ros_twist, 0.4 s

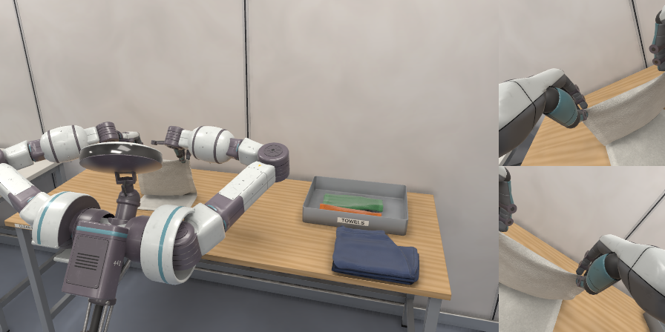R 794 91 1040, 33 11 -94, 93 11 34, 2, tips 22 48 152, 30 70 154, 6 70 154. L 769 315 1046, 35 -3 -94, -93 -12 -34, 0, tips 23 -49 151, 30 -70 154, 6 -70 154. Base. Camera -904 -743 1799, 88 27 -40, 28 -96 -2

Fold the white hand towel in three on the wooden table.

right_twist: {linear: {x: -0.034, y: -0.003, z: -0.034}, angular: {x: 0.00, y: 0.00, z: 0.00}}
right_gripper: {position: 0.000}
right_thumb: {thumb_x: 0.000, thumb_y: 0.000, thumb_z: 0.000}
right_index: {index_x: 0.000, index_y: 0.000, index_z: 0.000}
right_middle: {middle_x: 0.000, middle_y: 0.000, middle_z: 0.000}
left_twist: {linear: {x: -0.032, y: -0.004, z: -0.033}, angular: {x: 0.00, y: 0.00, z: 0.00}}
left_gripper: {position: 0.000}
left_thumb: {thumb_x: 0.000, thumb_y: 0.000, thumb_z: 0.000}
left_index: {index_x: 0.000, index_y: 0.000, index_z: 0.000}
left_middle: {middle_x: 0.000, middle_y: 0.000, middle_z: 0.000}
cmd_vel: {linear: {x: 0.000, y: 0.000}, angular: {z: 0.000}}
